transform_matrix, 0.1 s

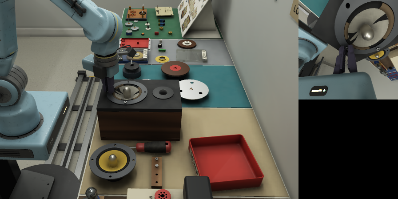R 423 -85 142, 1 0 -100, 87 -49 1, 7. Base. Camera 570 -805 641, -3 80 -60, 100 4 -1
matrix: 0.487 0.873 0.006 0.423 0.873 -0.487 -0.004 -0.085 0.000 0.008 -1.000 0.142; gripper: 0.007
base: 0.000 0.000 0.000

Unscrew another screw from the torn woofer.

matrix: 0.068 0.998 0.007 0.424 0.998 -0.068 0.000 -0.084 0.000 0.007 -1.000 0.142; gripper: 0.005
